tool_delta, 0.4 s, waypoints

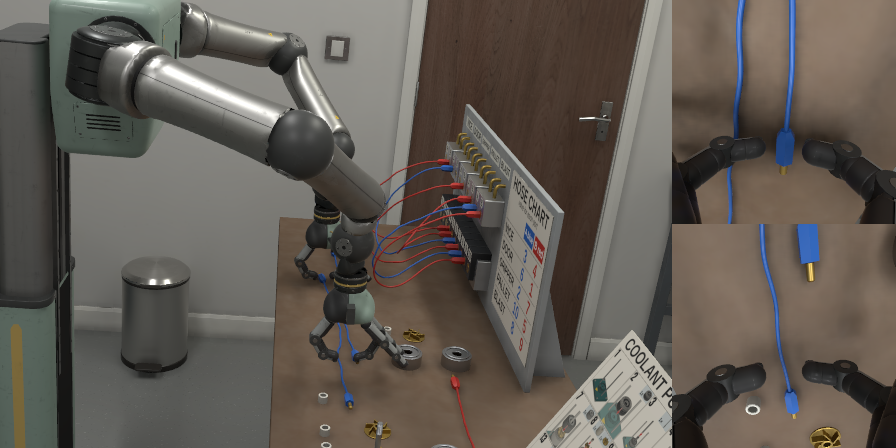R 90 776 1406, 4 100 -2, 100 -4 4, 26, tips 0 -23 129, 23 101 131, 0 21 130, -23 103 129. L 45 808 1843, 4 100 3, -98 4 -19, 27, tips 0 23 129, 23 -100 131, 0 -21 130, -23 -100 132. Base. Camera 818, 3 34 94, 100 -9 0

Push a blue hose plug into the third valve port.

R500500500500500500499t500499500i500502498m500499500r500500500 L500501516500500499493t500496499i500497497m500505500r500497497 B500500500
